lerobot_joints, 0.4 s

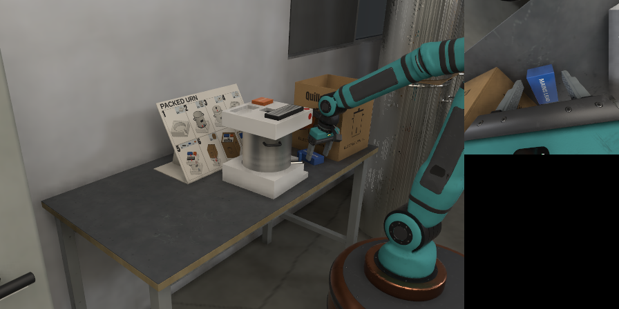R joints 15 -17 139 -2 44 8, 461 -109 35, 24 -9 -97, 36 93 1, 78. Base. Camera -159 1285 646, 55 -74 -38, -80 -59 0
{"j1.pos": 14.6, "j2.pos": -17.4, "j3.pos": 139.0, "j4.pos": -1.9, "j5.pos": 43.7, "j6.pos": 8.1, "grip.pos": 71, "forward.pos": 0.0, "left.pos": 0.0, "turn_left.pos": 0.0}

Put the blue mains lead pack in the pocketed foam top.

{"j1.pos": 14.6, "j2.pos": -17.1, "j3.pos": 139.3, "j4.pos": -2.0, "j5.pos": 43.1, "j6.pos": 8.1, "grip.pos": 34, "forward.pos": 0.2, "left.pos": -0.2, "turn_left.pos": 0.0}
